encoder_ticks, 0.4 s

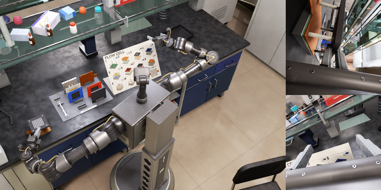R joints 61 113 -19 139 -61 -16 -28, 405 -540 367, 93 -22 -29, -28 -94 -18, 110. L joints 51 79 -89 80 37 54 -1, 532 483 74, 58 -82 0, 0 0 100, 10. Torso joints 649. Base. Camera -672 852 1710, 42 -50 -76, -74 -67 3
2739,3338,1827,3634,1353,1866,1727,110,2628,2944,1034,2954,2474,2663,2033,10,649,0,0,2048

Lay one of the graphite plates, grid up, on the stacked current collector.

2741,3338,1825,3634,1354,1866,1726,110,2619,2938,1036,2947,2485,2665,2036,0,649,0,0,2048
